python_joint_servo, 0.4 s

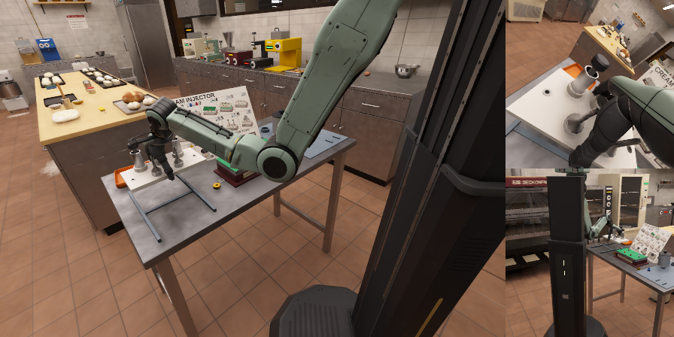R joints 13 18 94 -19 -78 27, 667 -185 109, 0 -4 -100, 75 -66 3, 115, tips 19 -17 145, 28 133 144, 6 132 147, -16 132 143. Torso joints 747. Base. Camera 211 472 535, 16 -83 -53, -99 -15 -6
arm.servo_j([0.223, 0.310, 1.637, -0.333, -1.353, 0.464])
arm.gripper.move(0.115)
arm.move_thumb(0.019, -0.017, 0.145)
arm.move_index(0.028, 0.133, 0.144)
arm.move_middle(0.006, 0.132, 0.147)
arm.move_ring(-0.016, 0.132, 0.143)
torso.move(0.747)
base.move(0.000, 0.000, 0.000)

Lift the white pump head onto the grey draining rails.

arm.servo_j([0.174, 0.335, 1.463, -0.382, -1.219, 0.565])
arm.move_thumb(0.014, 0.012, 0.148)
arm.move_index(0.027, 0.108, 0.150)
arm.move_middle(0.006, 0.115, 0.150)
arm.move_ring(-0.015, 0.121, 0.146)
